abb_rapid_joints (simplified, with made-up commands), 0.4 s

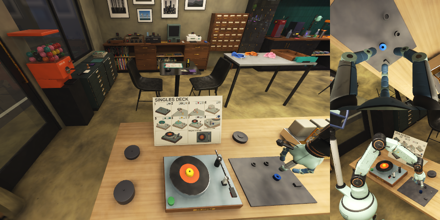R joints 49 22 106 19 42 7, 340 -359 123, 16 -1 -99, 36 -93 7, 46, tips 0 -31 146, 27 16 146, -27 15 146. Torso joints 268. Base. Camera 60 204 681, 79 -5 -61, -6 -100 0
MoveAbsJ [49.0,21.6,105.9,19.0,41.9,6.7], v10, fine, tool0;
g_MoveTo 46.3;
Set_thumb [0.0,-30.9,146.5];
Set_index [26.8,15.7,146.2];
Set_middle [-27.4,15.3,146.1];
Set_torso [268.3];
Set_base [0.0,0.0,0.0];

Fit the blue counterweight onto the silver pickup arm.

MoveAbsJ [56.9,21.0,120.6,69.1,30.9,-47.5], v600, fine, tool0;
Set_thumb [0.0,-31.0,146.5];
Set_index [26.8,15.8,146.2];
Set_middle [-27.3,15.1,146.1];
Set_base [0.0,0.1,0.0];
